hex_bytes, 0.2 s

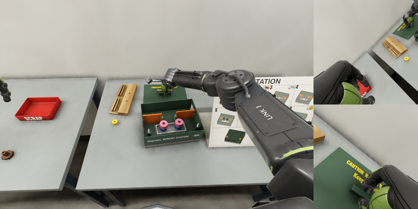R 49 611 615, 0 100 1, -3 -1 100, 9, tips 15 35 124, 23 59 125, 6 59 125, -10 40 64, -21 39 58. L -404 295 259, -1 100 0, -15 0 -99, 11, tips 15 -29 124, 15 -65 126, 6 -44 74, -10 -40 66, -21 -39 59. Base. Camera 628, 0 76 65, 100 0 0

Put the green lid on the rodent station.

800800800800800800FFF8008008008008008008008008008008007E48078017E9800800800800800800E44800800800800800800800800800800800800800800800800800800
